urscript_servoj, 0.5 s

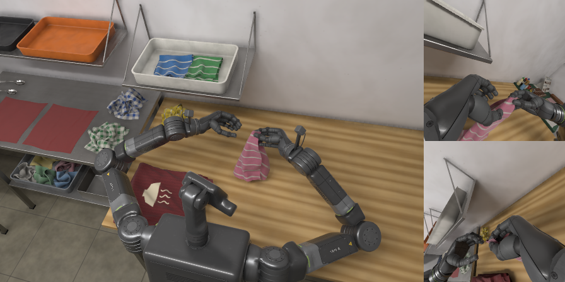R joints 79 52 -33 123 79 -59 116, 512 -88 289, 7 99 -13, 93 -12 -34, 0, tips 16 43 122, 21 55 125, 4 56 124, -12 52 122, -28 54 109. L joints 100 44 -59 114 80 -45 93, 516 -8 293, -10 -92 -38, -99 12 -3, 31, tips 15 -24 124, 21 -70 125, 4 -70 125, -13 -70 122, -28 -72 110. Torso joints 136. Base. Camera -298 -257 1293, 58 25 -78, 27 -96 -10
servoj([1.3777, 0.9078, -0.5828, 2.1385, 1.3742, -1.0217, 2.0293]) # right
rq_move(255) # right
set_thumb([0.016, 0.043, 0.122]) # right
set_index([0.021, 0.055, 0.125]) # right
set_middle([0.004, 0.056, 0.124]) # right
set_ring([-0.012, 0.052, 0.122]) # right
set_little([-0.028, 0.054, 0.109]) # right
servoj([1.7446, 0.7675, -1.0369, 1.9880, 1.3967, -0.7903, 1.6148]) # left
rq_move(172) # left
set_thumb([0.015, -0.024, 0.124]) # left
set_index([0.021, -0.070, 0.125]) # left
set_middle([0.004, -0.070, 0.125]) # left
set_ring([-0.013, -0.070, 0.122]) # left
set_little([-0.028, -0.072, 0.110]) # left
set_torso([0.136])
set_base([0.000, 0.000, 0.0000])

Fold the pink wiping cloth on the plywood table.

servoj([1.4383, 0.9363, -0.5139, 1.9444, 1.7425, -1.1228, 1.6431]) # right
set_thumb([0.018, 0.057, 0.116]) # right
set_index([0.021, 0.047, 0.121]) # right
set_middle([0.005, 0.052, 0.123]) # right
set_little([-0.028, 0.053, 0.109]) # right
servoj([1.7254, 0.7839, -1.0474, 1.9837, 1.4165, -0.7984, 1.5697]) # left
rq_move(166) # left
set_thumb([0.015, -0.023, 0.124]) # left
set_middle([0.004, -0.071, 0.125]) # left
set_ring([-0.013, -0.071, 0.122]) # left
set_little([-0.028, -0.073, 0.110]) # left
set_torso([0.137])
set_base([0.000, 0.000, -0.0003])
